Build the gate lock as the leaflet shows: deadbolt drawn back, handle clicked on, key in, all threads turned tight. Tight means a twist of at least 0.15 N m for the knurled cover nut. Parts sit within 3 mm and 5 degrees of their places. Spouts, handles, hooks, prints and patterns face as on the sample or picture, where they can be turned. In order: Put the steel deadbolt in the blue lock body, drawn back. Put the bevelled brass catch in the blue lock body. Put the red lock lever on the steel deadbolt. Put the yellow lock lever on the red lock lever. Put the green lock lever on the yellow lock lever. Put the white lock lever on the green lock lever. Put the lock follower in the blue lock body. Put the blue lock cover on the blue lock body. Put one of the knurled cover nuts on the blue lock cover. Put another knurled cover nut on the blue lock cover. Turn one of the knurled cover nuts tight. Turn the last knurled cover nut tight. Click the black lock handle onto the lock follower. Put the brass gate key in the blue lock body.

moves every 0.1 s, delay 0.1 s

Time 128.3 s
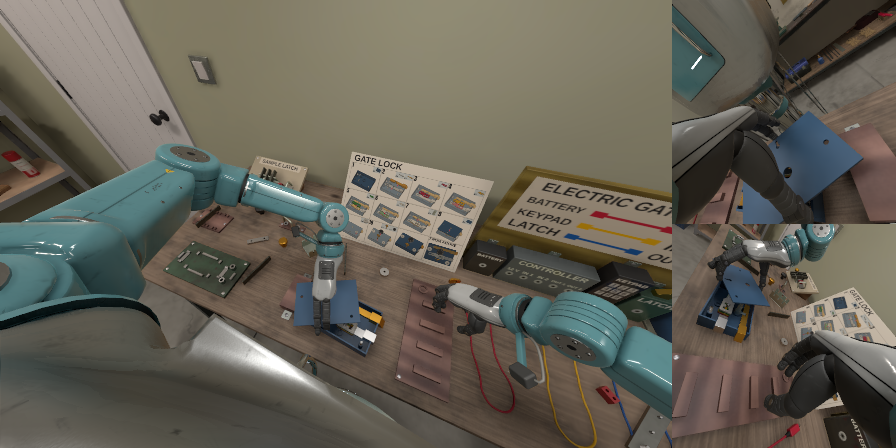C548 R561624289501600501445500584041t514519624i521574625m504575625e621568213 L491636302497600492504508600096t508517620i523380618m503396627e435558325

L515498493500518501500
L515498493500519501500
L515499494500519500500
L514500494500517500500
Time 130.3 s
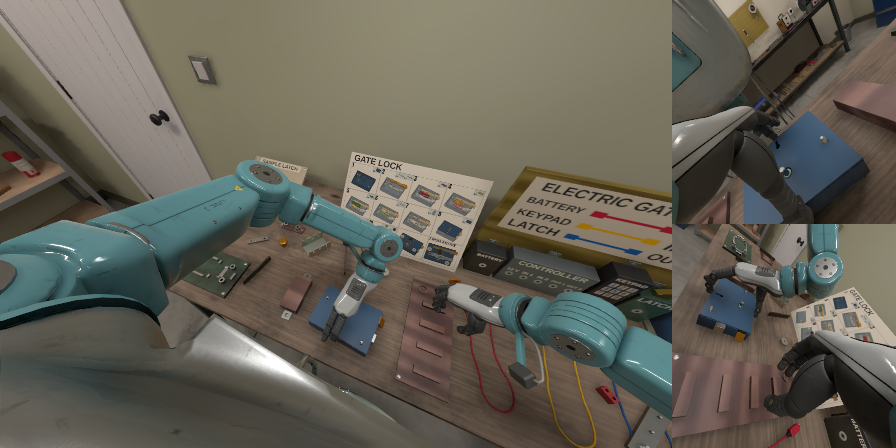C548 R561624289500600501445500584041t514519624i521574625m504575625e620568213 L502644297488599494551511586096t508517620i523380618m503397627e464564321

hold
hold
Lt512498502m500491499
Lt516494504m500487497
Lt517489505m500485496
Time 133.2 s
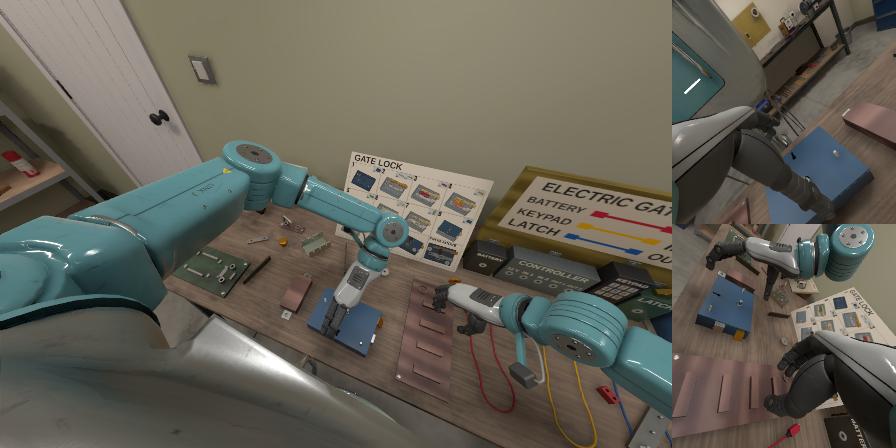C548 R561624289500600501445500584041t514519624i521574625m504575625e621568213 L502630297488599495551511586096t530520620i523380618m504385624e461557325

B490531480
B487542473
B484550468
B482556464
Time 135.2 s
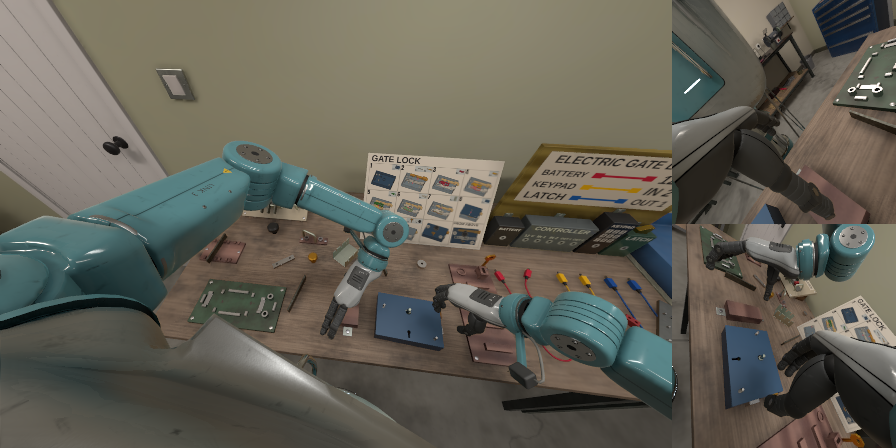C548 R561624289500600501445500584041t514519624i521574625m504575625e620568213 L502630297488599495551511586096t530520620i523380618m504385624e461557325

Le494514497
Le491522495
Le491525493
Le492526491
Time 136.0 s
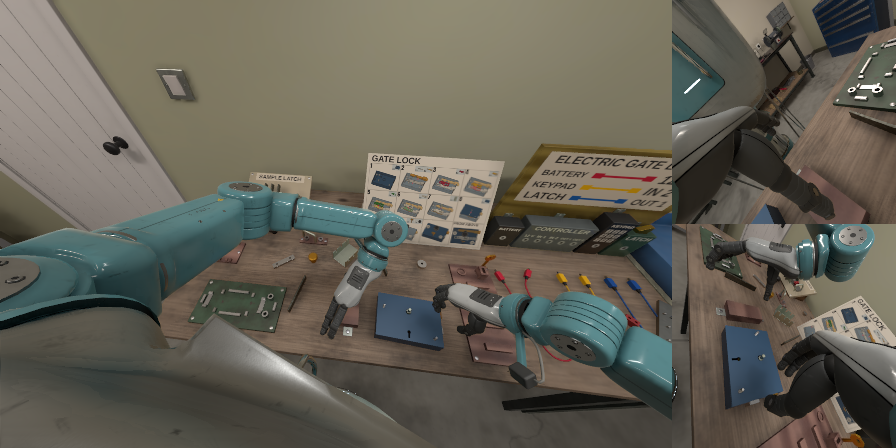C548 R561624289500600501445500584041t514519624i521574625m504575625e621568213 L502631297488599494551511586096t530520620i523380618m504385624e456572320

hold
R500502506 L500500504500496500500t485488504i498518508m500513501
R501504513500501500500 L499500510500491500500t485483505i498524508m500519502e494492505
R502508523500503500500 L499501516500485500500t487482504i499523506m500519501e489491506
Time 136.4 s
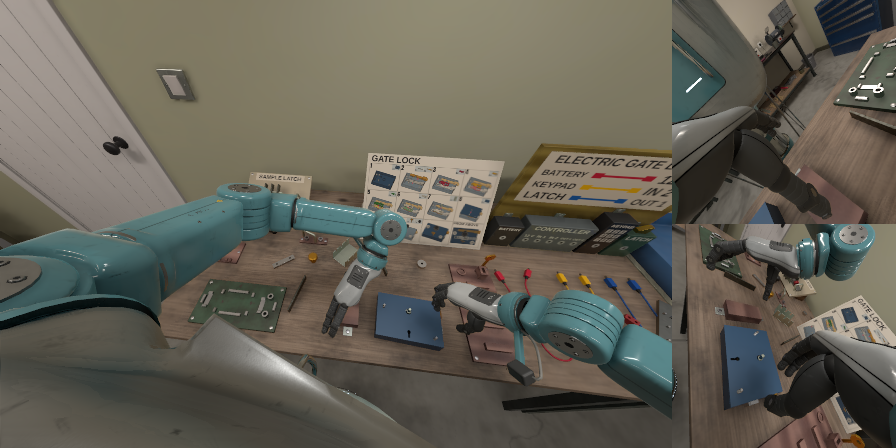C548 R561624290501600501446500584041t514519624i521574625m504575625e620568214 L502630298488599494547511587096t523515622i522388622m504391625e456573320

R502511532500503500500 L499500520500482499500t496484501i500513501m500512500e486494505
R503514541500504500500 L499500521500481499500t499488500i500510500m500511500e484498503
R504516546500504500500 L498501521500481499500t500491500i500512500m500512500e484498502
R504517547500505500500 L499501521500480499500t500492500i500513500m500512500
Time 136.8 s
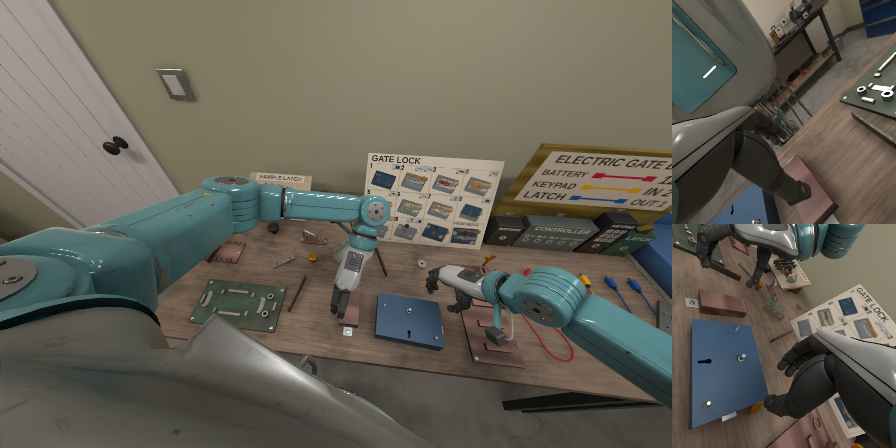C548 R562629304500600500450500587041t514519624i521574625m504575625e616571223 L502631306490599492524510596071t515495625i521409625m504409625e450570321

R504516547501505500500 L499501522500480499500t500492500i500512500m500512500
R504516548501505500500 L499500521500480499500t500492500i500505500m500507500
R504516548501505500500 L498500521500480500500t500491500i500505500m500505500
R503516543500504500500 L498500522500480500500t500499500i500502500m500501500
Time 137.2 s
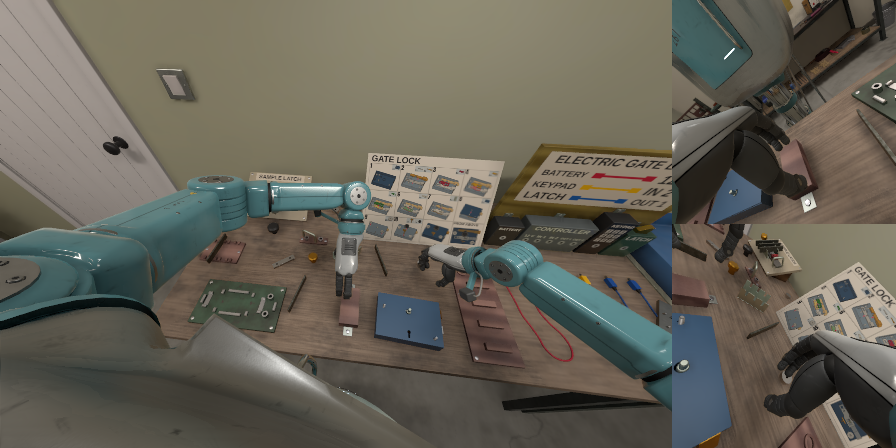C548 R564636324500600500456500590041t514519624i521574625m504575625e607574237 L502631315494599489496511599049t515486625i521422625m504422625e444569322

R503515537500504499500 L498501521500480499500t500491499i500509499m500505499
R502513525501503499500 L499501521500480499500t500498500i500502500m500502500
R501510514 L499501521500481499500t500492499i500505500m500503500
R501506506 L499500521500481499500t500501500i500498500m500500501
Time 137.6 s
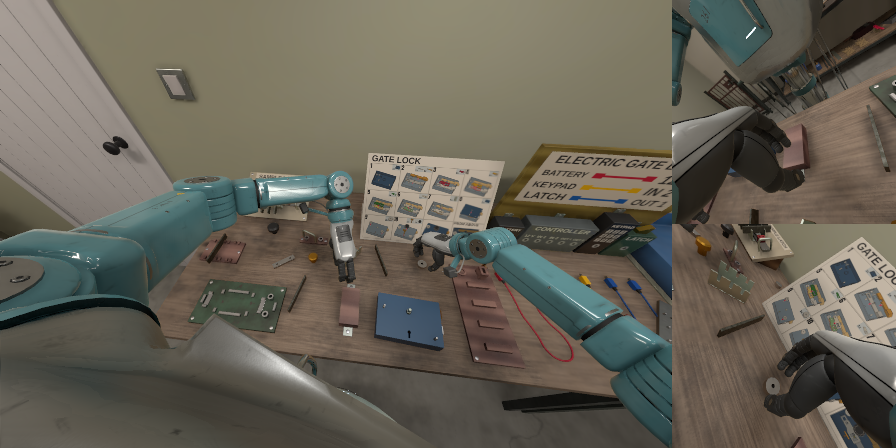C548 R565642337500600500460500592041t514519624i521574625m504575625e596576249 L501631324498599488468511594039t515480624i521427625m504426625e439570321

R501503502 L499500521500480500500
L498501521500480500500
L498501521501480499500
L498500521501480499500m500500499
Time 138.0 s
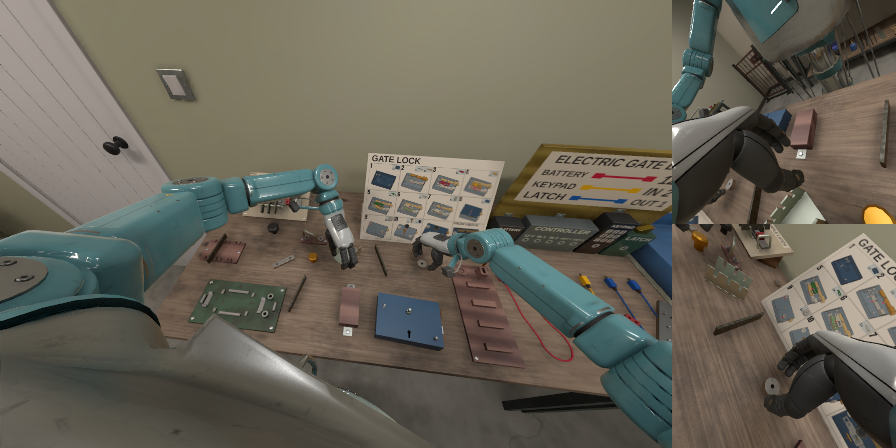C548 R565643338500600500460500592041t514519624i521574625m504575625e594576250 L501631332502599488443511581040t515481624i521426625m504425626e434570321

L499500521500480499500
L499501521500480499500
L499501520500480499500
L498500520500481500500
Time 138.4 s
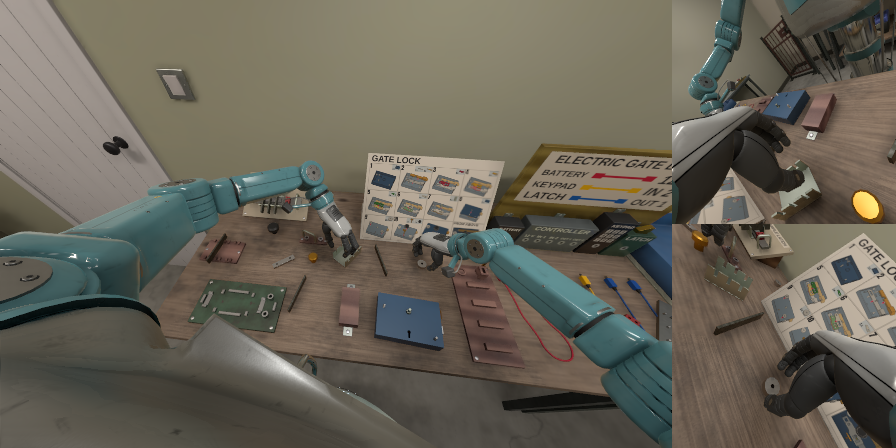C548 R565643338500600500460500592041t514519624i521574625m504575625e594576250 L500632341507599489422512561040t515481624i521426625m504426625e429570320

L498500521500481500500
L499501521501480500500
L499501521501480499500
L499500520501480499500e490496499
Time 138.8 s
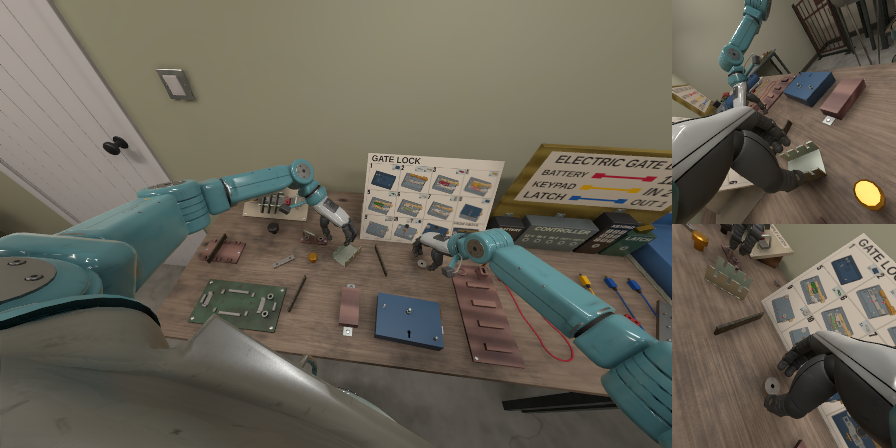C548 R565643338500600500460500592041t514519624i521574625m504575625e594576250 L500632350510599492408512537040t515481624i521426625m504426625e426570319

L499501520501480500500
L499500521501480500500
L499501520501480500500
L499500521501480500500
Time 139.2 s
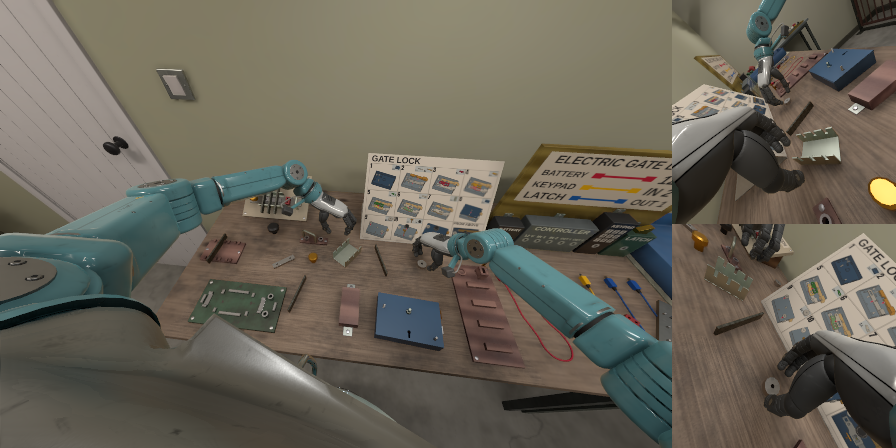C548 R565643338500600500460500592041t514519624i521574625m504575625e594576250 L500632360512599496401512505040t515481624i521426625m504426625e422569318

L498501520501481500500
L499500520501481500500
L499501520501480500500
L500500521501480500500
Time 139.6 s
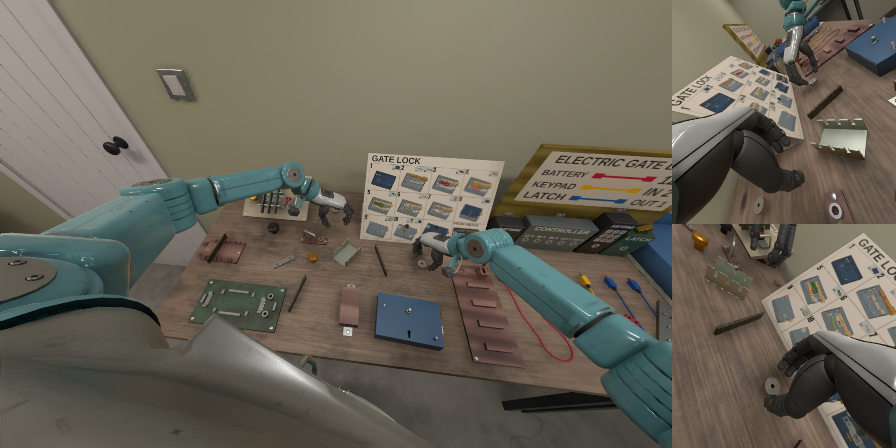C548 R565643338500600500460500592041t514519624i521574625m504575625e594576250 L499632367512599500403512481040t515481624i521426625m504426625e420568318

L499500521501480500500
L499500521501480500500
L499500520501480500500
L500500520501480500500
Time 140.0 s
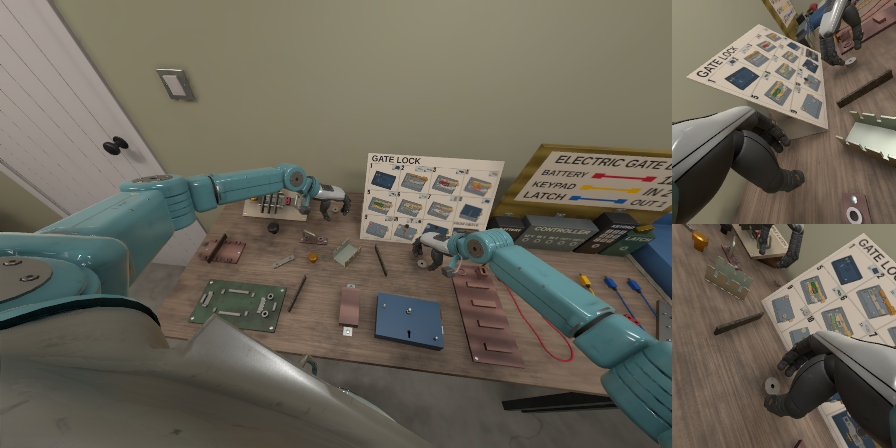C548 R565643338500600500460500592041t514519624i521574625m504575625e594576250 L499632376511599504412512454040t515481624i521426625m504426625e421567318

L500500521501480500500e507496505
L500501521501480500500
L499501521500480500500
L499501520500479500500
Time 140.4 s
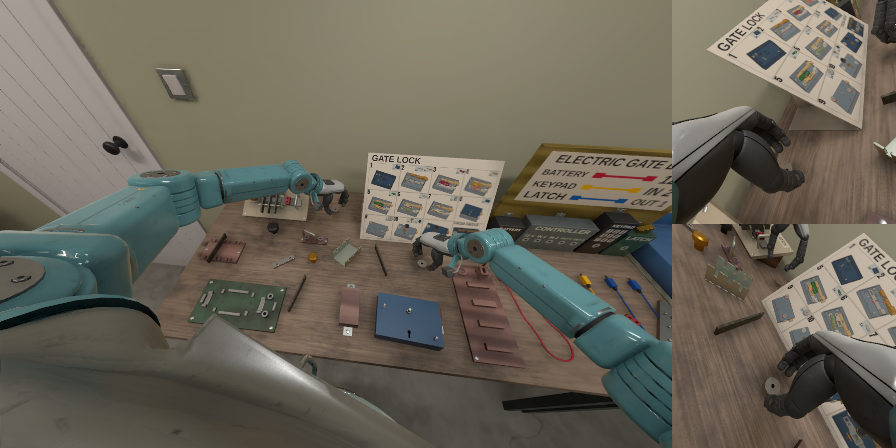C548 R565643338500600500460500592041t514519624i521574625m504575625e594576250 L499632385509599509428513432040t515481624i521426625m504426625e423565320

L499501520501479500500
L499502521501480500500
L499505521501481500500
L500513517501484500500
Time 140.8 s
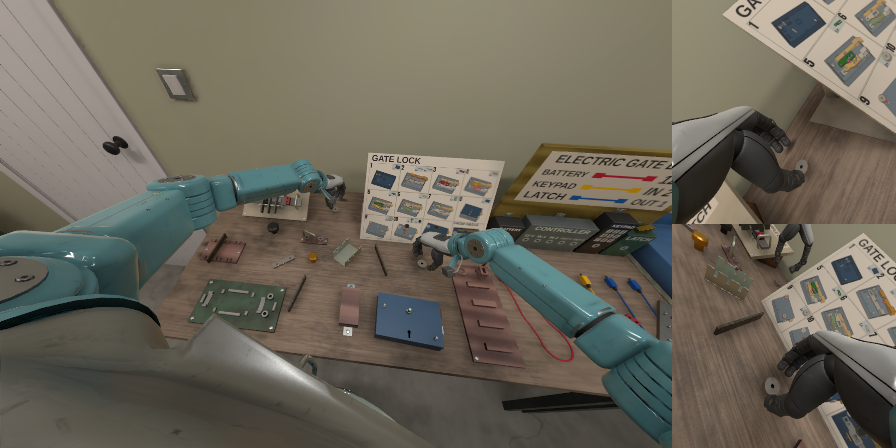C548 R565643338500600500460500592041t514519624i521574625m504575625e594576250 L498633394507599511451513414040t515481624i521426625m504426625e429568320

L500521512501488500500
L500524506
L500520502501498500500
L500511500
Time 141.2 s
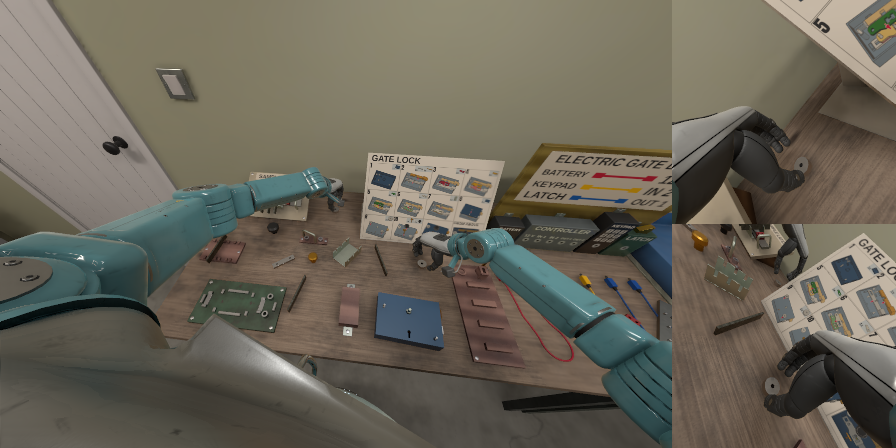C548 R565643338500600500460500592041t514519624i521574625m504575625e594576250 L498641398505599513463514408040t515481624i521426625m504426625e438573320

hold
L500500500500500500500
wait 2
R500506501 L501506500
R500512502 L501513500
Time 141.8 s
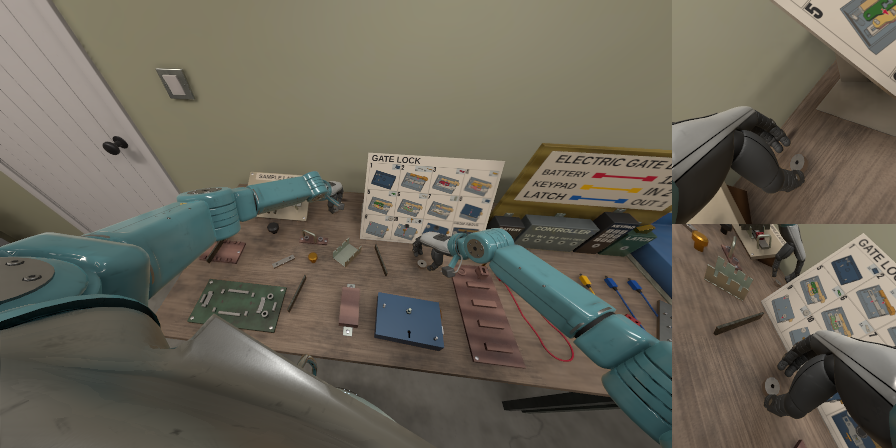C548 R565643338500600500460500592041t514519624i521574625m504575625e594576250 L498643398505599513464514408040t515481624i521426625m504426625e439574319

R500514501 L501516500
R500512501 L501513500
R500507500 L500507500
hold
